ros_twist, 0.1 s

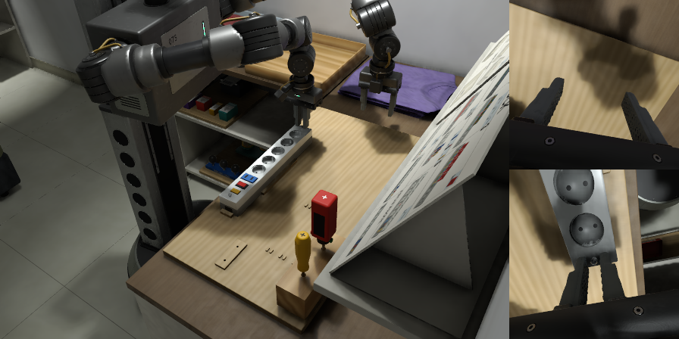R 413 125 849, 0 0 -100, -99 13 0, 16. L 604 243 875, 0 0 -100, 100 -5 0, 72. Base. Camera 892 -964 1659, -40 66 -64, 88 47 -7

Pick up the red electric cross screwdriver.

right_twist: {linear: {x: 0.022, y: -0.034, z: 0.129}, angular: {x: 0.00, y: 0.00, z: 0.17}}
right_gripper: {position: 0.056}
left_twist: {linear: {x: 0.000, y: 0.000, z: 0.000}, angular: {x: 0.00, y: 0.00, z: 0.00}}
left_gripper: {position: 0.072}
cmd_vel: {linear: {x: 0.000, y: 0.000}, angular: {z: 0.00}}
